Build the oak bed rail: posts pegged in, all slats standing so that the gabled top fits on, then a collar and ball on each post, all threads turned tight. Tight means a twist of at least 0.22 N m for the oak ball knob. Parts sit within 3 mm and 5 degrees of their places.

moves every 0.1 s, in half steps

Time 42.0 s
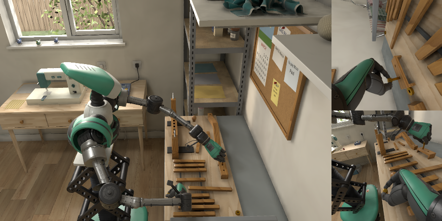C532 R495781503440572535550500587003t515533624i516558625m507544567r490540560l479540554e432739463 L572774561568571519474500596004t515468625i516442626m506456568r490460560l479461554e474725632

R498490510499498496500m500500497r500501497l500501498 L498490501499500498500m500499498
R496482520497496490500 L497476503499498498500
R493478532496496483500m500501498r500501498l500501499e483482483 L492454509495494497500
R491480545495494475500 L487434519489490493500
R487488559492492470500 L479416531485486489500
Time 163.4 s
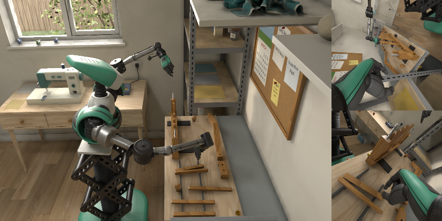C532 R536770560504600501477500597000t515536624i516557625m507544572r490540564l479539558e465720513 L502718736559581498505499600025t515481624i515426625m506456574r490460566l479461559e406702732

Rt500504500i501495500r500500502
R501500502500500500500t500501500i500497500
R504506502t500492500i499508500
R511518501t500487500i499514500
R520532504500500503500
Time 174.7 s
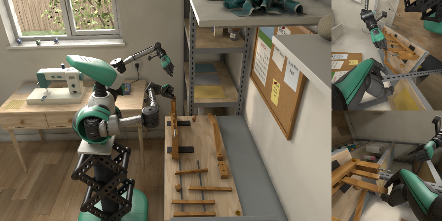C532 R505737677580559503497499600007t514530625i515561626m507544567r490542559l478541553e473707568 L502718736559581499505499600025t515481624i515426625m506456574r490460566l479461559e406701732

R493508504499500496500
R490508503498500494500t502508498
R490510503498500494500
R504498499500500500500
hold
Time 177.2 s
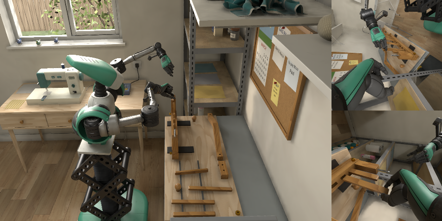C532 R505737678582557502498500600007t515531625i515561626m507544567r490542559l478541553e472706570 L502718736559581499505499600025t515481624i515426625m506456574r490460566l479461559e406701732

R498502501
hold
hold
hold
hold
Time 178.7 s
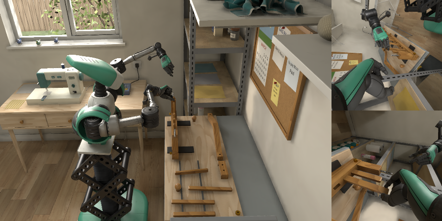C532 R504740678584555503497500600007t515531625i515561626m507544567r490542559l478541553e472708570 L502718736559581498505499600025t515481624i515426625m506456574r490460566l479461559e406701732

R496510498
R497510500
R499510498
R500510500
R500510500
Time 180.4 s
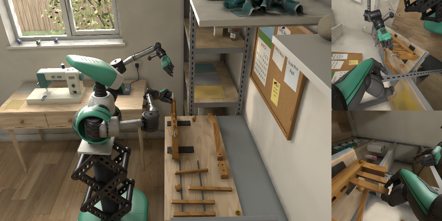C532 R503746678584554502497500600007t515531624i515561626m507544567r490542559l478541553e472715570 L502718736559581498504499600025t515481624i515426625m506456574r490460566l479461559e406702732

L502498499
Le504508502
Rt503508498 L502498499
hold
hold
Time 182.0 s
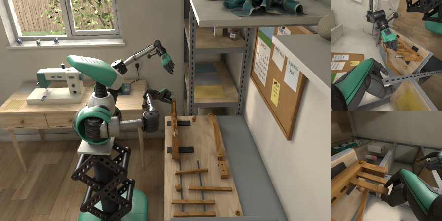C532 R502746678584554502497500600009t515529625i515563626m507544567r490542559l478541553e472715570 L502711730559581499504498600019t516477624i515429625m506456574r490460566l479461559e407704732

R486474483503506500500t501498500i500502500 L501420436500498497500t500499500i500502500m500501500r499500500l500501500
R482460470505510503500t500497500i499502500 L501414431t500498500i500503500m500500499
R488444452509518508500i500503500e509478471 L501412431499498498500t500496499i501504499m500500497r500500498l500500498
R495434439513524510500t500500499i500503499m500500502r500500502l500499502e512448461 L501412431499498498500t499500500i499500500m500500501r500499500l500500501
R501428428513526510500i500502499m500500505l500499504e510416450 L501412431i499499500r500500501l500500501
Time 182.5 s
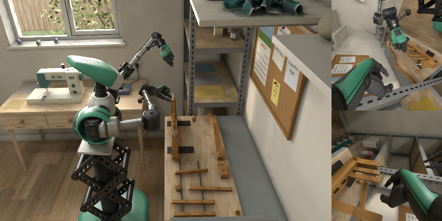C532 R499733666581559495511492599013t515527624i515566626m507544568r490542560l478541554e474709564 L502689713560580500502498600014t515474624i515433625m507457573r490460565l479461559e420708730

R505424420515530511500t500501500l500500503e503408448 L501414431500498497500m500500502
R505422417515532511500i500499500m499500505r500500502l500500502e499428446 L500422426i500499500
R507426415513532512500i500499500m499500502l500500502e499458446 L501436421
R507440413515530514500m500500502r500500502e499478440 L500458411499498498500
R509456406516530513500r500500502 L501478399
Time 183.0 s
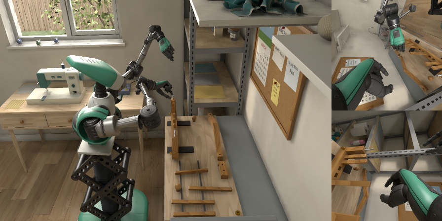C532 R500715643571569484539481590012t515528625i515566625m506544573r490542563l478540558e474694548 L502672691561579501500498600016t515475624i515431625m507457574r490460566l479461560e437704723

R508472398515530511500r500500502 L503490392500498497500
R508486393513530512500m500500501l501499501 L502498388
R510494389513530512500r500499501e488508418 L502500388499500496500
R510496389515530511500r500499501 L502500388
R510496389515530511500r500499501 L500500389499500498500
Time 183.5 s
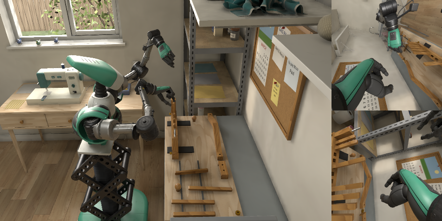C532 R501713614559578477563474574012t515528625i515566625m507543574r490541565l479539559e471696527 L503672661563578502499498600016t515475624i515431625m507457574r490460566l478461560e446703717

R510498389513530512500 L500500389499498498500
R510498389513530512500r500500501 L502500388e543480458
R510498389515530511500 L500500387499498498500e542480456
R509498387515530511500e451514418 L499498388499498496500e539476451
R509500387513530512500e445512423 L500502389
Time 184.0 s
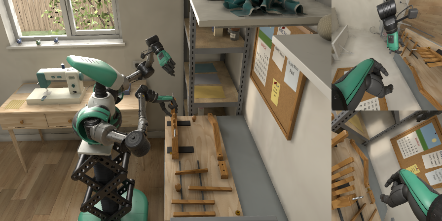C532 R503713585544587475582473550012t515528625i515566625m507543574r490540566l479539559e461701505 L503672632564577504497498600016t515475624i515431625m507457574r490460566l478461560e458698705

R510494389515530511500 L502496388
R510498389515528511500 L502500388499500498500
R510498389515528511500 L500500389
R510500389513530512500 L500502389499498496500
R508506393513530512500 L500506392
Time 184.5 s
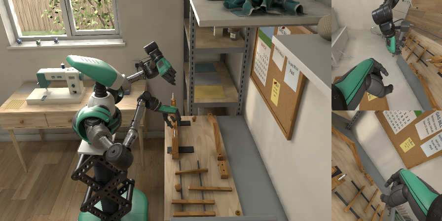C532 R504713555528594478595477523012t515528625i515566625m507543574r490540566l479539559e443705487 L504672602565576504495498600016t515475624i515431625m507457574r490460566l478461560e468690687

R509516397513528510500 L501512399
R509534406513528510500 L501534415499500498500
R508550411515530511500 L501558431499498496500
R508562417515530511500 L500582448
R509572421515530511500 L500596460e510542499
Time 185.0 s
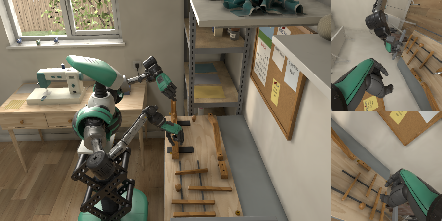C532 R506725531513598487599486494012t515528625i515566625m507543574r490540566l479539559e424708478 L504686582567574505494499600016t515475624i515431625m507457574r490460566l478461560e472692674

R509576421515530511500 L501604465499498498500e508544501
R509576421515528511500 L501604465e509548498
R507568428513526510500 L499604464499500498500e508550494
R505558441511522509500 L499606464500500497500e506550492
R503540458508516506500 L499604464500498497500e505548488
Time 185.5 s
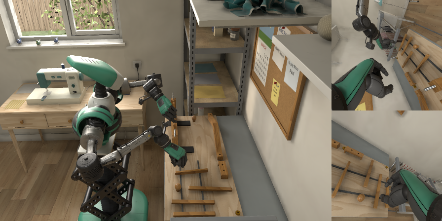C532 R507743513502600497595497470012t515528625i515566625m507543574r490540566l479539559e413708475 L505715572568573506492499600016t515475624i515431625m507457574r490460566l479461560e474705672

R504526473505510503500 L500604463e504546483
R501512489 L500606463
R500502497500502500500 L499604464499498498500
L499604464
L500604463500498497500
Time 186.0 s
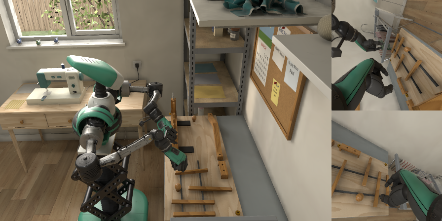C532 R508746510501600499594499466012t515528625i515566625m507543574r490540566l479539559e411708475 L505743562568573507491499600016t515475624i515431625m507457574r490460566l478461560e475718666

L500604463
L499604464500500497500e491548471
L500606466e490546469
L500598466497500497500e487544469
L499560480e490530479
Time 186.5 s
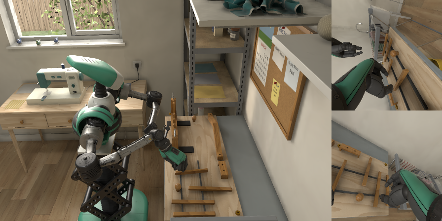C532 R508745510501600499594499466012t515528625i515566625m507543574r490540566l479539559e411708475 L505770553570571508490499599016t515475624i515431625m507457574r490460566l479461560e472731658

L499520493
L500502500500500500500
hold
L500502500
L501532492
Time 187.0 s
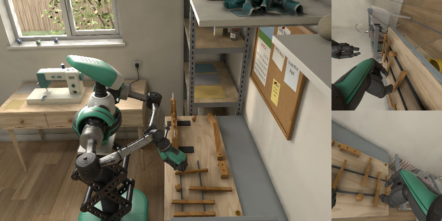C532 R508745510501600499594499467012t515528625i515566625m507543574r490540566l479539559e411708475 L505772552570571508490499599016t515475624i515431625m507457574r490460566l478461560e472732657

L501562483500498500500
L500558484
L498534491
L499514498
hold
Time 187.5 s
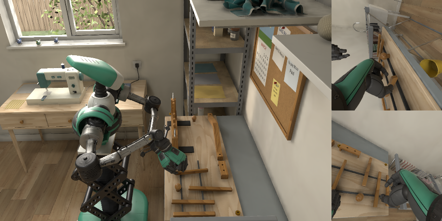C532 R508745510501600499594499467012t515528625i515566625m507543574r490540566l479539559e411708475 L505783550570571509489499599016t515475624i515431625m507457574r490460566l478461560e469738653

hold
hold
hold
L500518497t500495500i500504500
L500534497499500498500
L500530497i500504500
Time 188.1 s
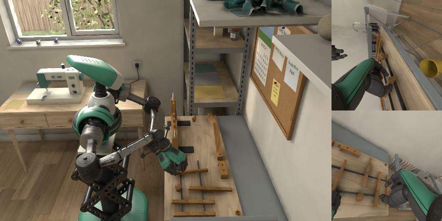C532 R508746510501600499594499466012t515528625i515566625m507543574r490540566l479539559e411708475 L506786549570571508489500599011t515472624i515434625m507457574r490460566l478461560e468740653

L500514500t500496500i500504500
Li500504500
L501500502t500497500i500505500
Lt500496500i500505500
Lt500496500i501505500
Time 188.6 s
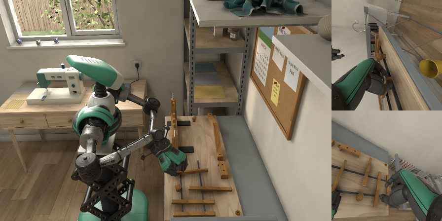C532 R508745510501600499594499466012t515528625i515566625m507543574r490540566l479539559e411708475 L506788549571570508489500599003t515467624i516440625m507457574r490460566l478461560e468741653

Lt500496500i501505500
Lt500499499i500502499
L500494500t501495498i501506498m500500498r500500498l500499498
L503488500t501494498m500500497r500500497l501500497
Lt501493498i501506498m500500497r500500497l501500497
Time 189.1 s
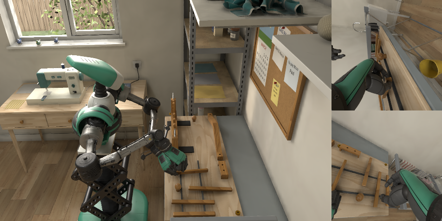C532 R508746510501600499594499466012t515528625i515566625m507543574r490540566l479539559e411708475 L506787549571570508489500599001t515466624i516442625m507456573r490460565l479461558e468740653

Lm500500497r500500497l501499497
Lm500500497r500500497l501500498
Lm500500497r500500497l500500498
L500496500m500500497r500500497l500500498
L506480500e508484501
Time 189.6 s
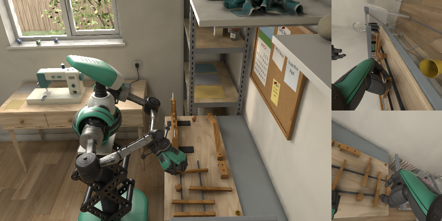C532 R508746510501600499594499466012t515528625i515566625m507543574r490540566l479539559e411708475 L506787549571570508489500599001t515465624i516442625m507456568r490460560l479460554e468740653

L514460501m500500497r500499498l500499499
L524440503
L532428504501500502500
L542420506501500504500
L549418505499500508500m500499499r500498499l500499499
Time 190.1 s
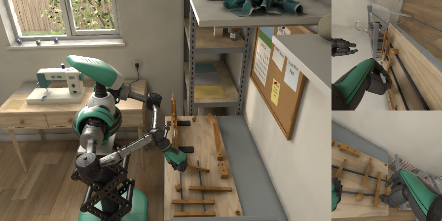C532 R508745510501600499594499467012t515528625i515566625m507543574r490540566l479539559e411708475 L513771550569571508489499599001t515465624i516442625m507456565r490459559l478460553e472731654

L555424506499500514500
L556432507498500520500
L558438506496500527500
L558444506495500531500
L559450507496500535500e504456471
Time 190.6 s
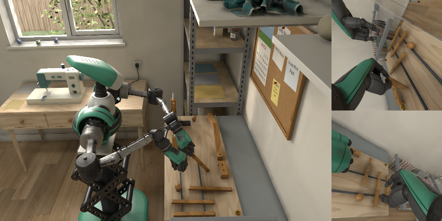C532 R508745510501600499594499466012t515528625i515566625m507543574r490540566l479539559e411708475 L527753552553584506489499599001t515465624i516442625m507455565r490458558l478459552e474720651

L559452507496498538500e502444459
L556450510494498536500e498438452
L550450515495496534500e491444447
L536448524493492529500e492458457
L520450533492488528500e494470481
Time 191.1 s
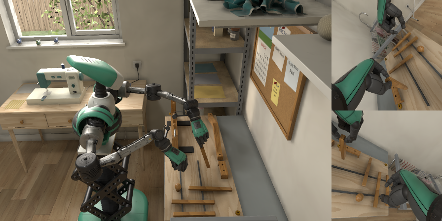C532 R508746510501600499594499466012t515528625i515566625m507543574r490540566l479539559e411708475 L540741555524597503486500599001t515465624i516442625m507455565r490458558l478459552e473706639

L501452547493482522500
L484456561493476516500
L466460574493470511500
L452466583495466510500
L446472588494466508500
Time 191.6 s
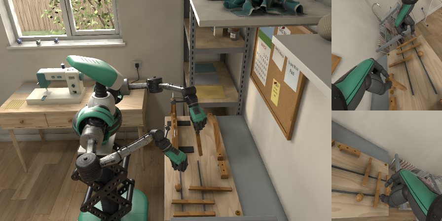C532 R508746510501600499594499467012t515528625i515566625m507543574r490540566l479539559e411708475 L534729571509600500464504593001t515465624i516442625m507455565r490458558l478459552e476703660

L446476591495464507500
L451482597495464507500e474490611
L457488600495464507500e466492605
L462492603495464507500e458498602
L465496606495464507500e453500593
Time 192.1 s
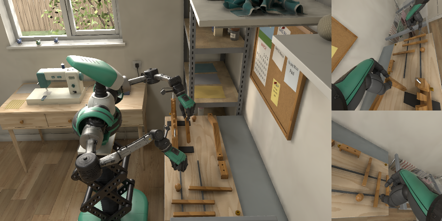C532 R508746510501600499594499467012t515528625i515566625m507543574r490540566l479539559e411708475 L521725597505600496435506576001t515465624i516442625m507455565r490458558l478459552e468702690

L469498608495464507500e446502588
L472500608495464507500e438504587
L473500610495466507500
L473502610495466507500
L479502610495464507500
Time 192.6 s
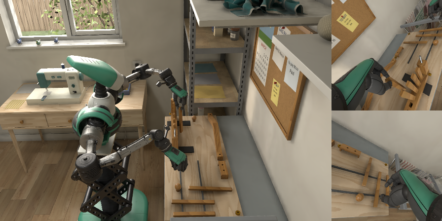C532 R508745510501600499594499467012t515528625i515566625m507543574r490540566l479539559e411708475 L513725626502600492414506551001t515465624i516442625m507455565r490458558l478459552e451704713

L486504610495464507500
L493506609495464507500
L500508608495464507500e430498539
L505510604494464505500e437502530
L502510595495468504500e444504524
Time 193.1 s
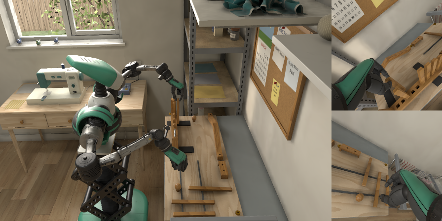C532 R508745510501600499594499466012t515528625i515566625m507543574r490540566l479539559e411708475 L512726654501599486402504519001t515465624i516442625m507455565r490458558l478459552e432705726

L495514580497472505500e450506519
L492510565497478503500
L484512546498484501500
L475512529500490503500
L473506515
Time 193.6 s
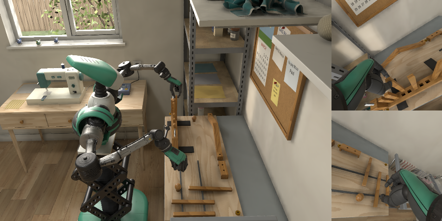C532 R508746510501600499594499467012t515528625i515566625m507543574r490540566l479539559e411708475 L508730670501599484400501500001t515465624i516442625m507455565r490458558l478459552e420706730

L477506507501498502500
L483504501
L490502501
L494500500
hold
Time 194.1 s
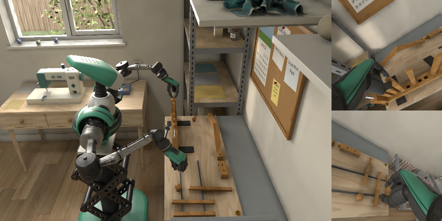C532 R508745510501600499594499466012t515528625i515566625m507543574r490540566l479539559e411708475 L504731671501599484400500499001t515465624i516442625m507455565r490458558l478459552e416706731

hold
hold
hold
L501500502
L503502503500498500500
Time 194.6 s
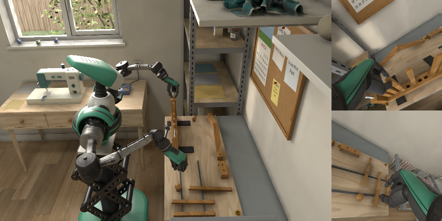C532 R508745510501600499594499467012t515528625i515566625m507543574r490540566l479539559e411708475 L504731671500599484400500499001t515465624i516442625m507455565r490458558l478459552e416706731

L505504506
L506504508500498500500
L505502506500498500500
L504500505
L503500503500498500500
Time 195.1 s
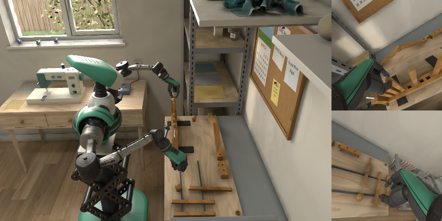C532 R508745510501600499594499466012t515528625i515566625m507543574r490540566l479539559e411708475 L506732672501599484400500498001t515465624i516442625m507455565r490458558l478459552e416706731

hold
hold
hold
hold
hold
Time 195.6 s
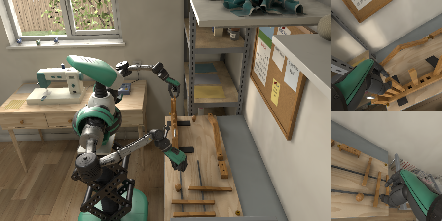C532 R508745510501600499594499466012t515528625i515566625m507543574r490540566l479539559e411708475 L506732673501599484400500497001t515465624i516442625m507455565r490458558l478459552e416706731

L500500500
L500504500
L500506500
L499506498
L497506497502500499500
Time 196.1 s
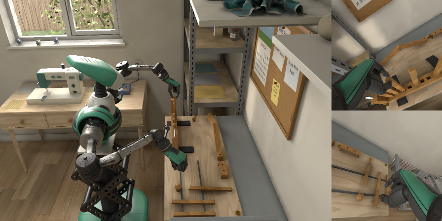C532 R508745510501600499594499467012t515528625i515566625m507543574r490540566l479539559e411708475 L506733672501599484400500497001t515465624i516442625m507455565r490458558l478459552e416707731

L496508495503500497500
L494506492505500496500
L494506492505500496500
L494506492503500497500
L496508495503500497500
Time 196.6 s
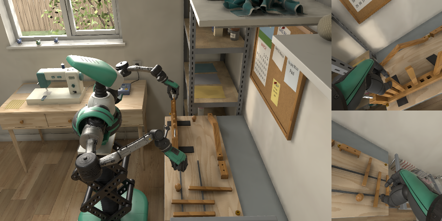C532 R508745510501600499594499466012t515528625i515566625m507543574r490540566l479539559e411708475 L505735671504599488400503497001t515465624i516442625m507455565r490458558l478459552e415707731

L497508497
L499510498
L500510500
L500512500
L500510500
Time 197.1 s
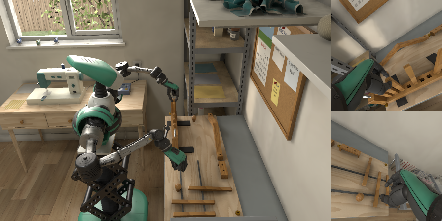C532 R508745510501600499594499467012t515528625i515566625m507543574r490540566l479539559e411708475 L504738671504599488400504497001t515465624i516442625m507455565r490458558l478459552e415707731

L500510500
L500510500
L500510500
L500510500
L500508500
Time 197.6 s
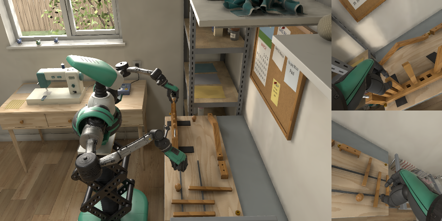C532 R508745510501600499594499467012t515528625i515566625m507543574r490540566l479539559e411708475 L504741671504599489400504497001t515465624i516442625m507455565r490458558l478459552e414707731

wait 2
R500500500
L500504500
L501506502
L500508503
hold
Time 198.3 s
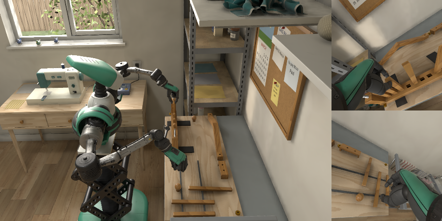C532 R508746510501600499594499467012t515528625i515566625m507543574r490540566l479539559e411708475 L505742671504599489400504497001t515465624i516442625m507455565r490458558l478459552e414708731

L500506500
L500506500
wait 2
R503502503500496500500t500494500i500505500 Lt500497499i500503499
R507504505500492500500t500493500i500507500 L500502500t500499500i500501500
R511510507500486500500 L500500500t500501500i500499500
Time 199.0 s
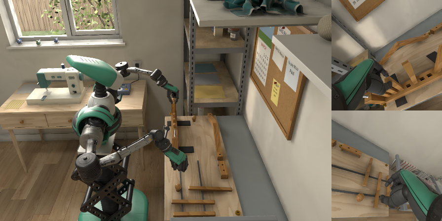C532 R508746511501600499595499469018t515523625i515570625m507544574r490540566l479539559e411708475 L504742671504599489400504497002t515466624i516442625m507455565r490458558l478459552e414708731

R515514508500480500500 L500498500t500502500i500498500
R520518512500472500500 L501492502t500502500i500498500
R524522513500466500500 L504486499500502500500t500503500i499497500
R527524513500462500500 L516480494501502502500t500508500i499491500m500500502r500501502l500500502
R527524513500462500500 L531474487505502503500t500513500i499487500r500502504l500500503
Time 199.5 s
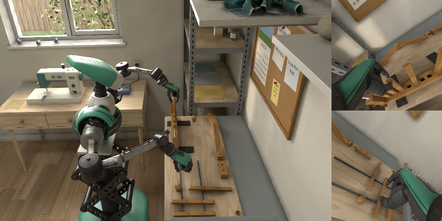C532 R514751514501600499600499496022t515521625i515573625m507544574r490540566l479539559e414710476 L506740670504599489400503498009t515470624i515437625m507455565r490458558l478459553e416707731

R529526515502462499500 L550472478508502503500t500510500i500489500m500502505r500503504l501502505
R529528515502462499500 L563472470511502504500t500506500m499501504r500502504l500501503e587490473
R529526515500462500500 L568478466511502504500m499500506e591490465
R527524513500462500500 L565484468510502502500i500499500m500500505r500500502l500500502e582494461
R526526515500462500500e528512508 L549492477508500501500m500500502r500499503l501501503e558500469
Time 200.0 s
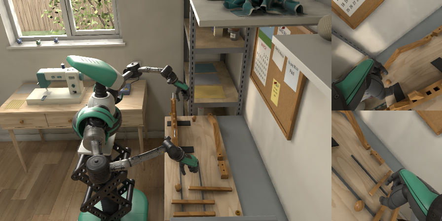C532 R522758518501600499595499531022t515521625i515573625m507544574r490540566l479539559e421714477 L521734663499600497400499500024t515480624i515426625m506456573r490461564l478460557e438706723

R526520515502464499500 L530490485504500499500m500500502l501501502e534494479
R522516513502470499500 L512494492502500499500
R515518511500476500500
R511510507499484498500
R508506503499490498500 L500500500500500500500
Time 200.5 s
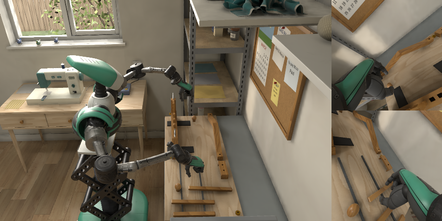C532 R527763520501600500584499554022t515521625i515573625m507544574r490540566l479539559e428716480 L525733661500600500400500500024t515481624i515426625m506456574r490460566l479461559e443706720

R504502502500494500500
hold
hold
hold
hold
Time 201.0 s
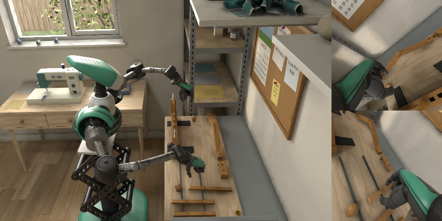C532 R528763521501600500583499556022t515521625i515573625m507544574r490540566l479539559e429716480 L525733661500600500400500500024t515481624i515426625m506456574r490460566l479461559e443706720

L500500503
hold
hold
hold
hold
B500498500
